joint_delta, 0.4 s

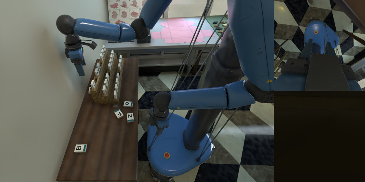R joints -26 33 79 -3 -109 8, 576 12 1025, 6 -2 -100, 28 -96 3, 73. L joints -5 -40 114 0 -70 34, 187 205 804, 7 -1 -100, 49 -87 4, 44. Torso joints 787. Base. Camera 215 582 1489, 10 -67 -73, -99 -10 -5

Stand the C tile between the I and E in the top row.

R504510462522504557500 L501500500500500499500 B500500500
